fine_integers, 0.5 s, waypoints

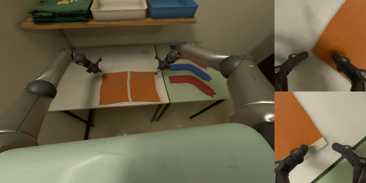R 704 -249 793, 31 29 -91, 80 -60 8, 44, tips 0 -32 145, 23 101 131, 0 30 146, -23 103 129. L 731 239 789, 27 -30 -91, -84 -54 -7, 44, tips 0 32 145, 23 -103 129, 0 -31 146, -23 -101 131. Base. Head -6 59. Camera 124 -8 1433, 51 -6 -86, -11 -99 0
70444,-24902,79329,-26347,-13383,-6249,4441,0,-3177,14475,2303,10086,13080,0,3034,14637,-2303,10267,12917,73067,23927,78919,25722,-14353,5930,4433,0,3152,14525,2303,-10280,12904,0,-3051,14624,-2303,-10072,13090,0,0,0,-1098,10256

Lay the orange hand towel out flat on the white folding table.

70337,-24484,78803,-26737,-13011,-5676,3311,0,-2469,14375,2303,10245,12926,0,1925,14437,-2303,10167,13017,72981,23493,78468,26188,-13792,5595,3449,0,2432,14325,2303,-10180,13004,0,-2152,14424,-2303,-10162,12998,-4,1,4,-1098,10255
